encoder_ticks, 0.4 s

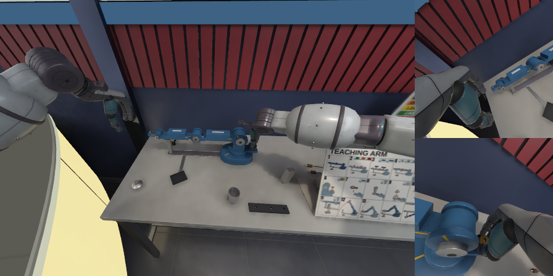R joints 109 47 -104 101 47 -69 89, 799 -224 966, 3 1 -100, 93 -36 2, 22, tips 20 37 153, 30 80 154, 6 79 154. L joints 74 70 -36 118 64 -84 39, 659 380 1173, 0 -1 -100, -100 0 0, 59, tips 22 -18 153, 30 -97 155, 6 -97 155. Torso joints 502. Base. Head 3 39. Camera 186 5 1482, 78 4 -63, 5 -100 0
3291,2579,859,3202,2579,1263,3064,22,20,37,153,30,80,154,6,79,154,2893,2840,1633,3395,2780,1091,2496,59,22,-18,153,30,-97,155,6,-97,155,502,0,0,2048,2083,2492

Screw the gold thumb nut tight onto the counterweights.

3315,2618,835,3200,2625,1434,2825,25,21,36,153,30,82,154,6,80,154,2896,2841,1636,3394,2782,1090,2495,59,22,-18,153,29,-97,155,6,-97,154,501,0,0,2048,2082,2492
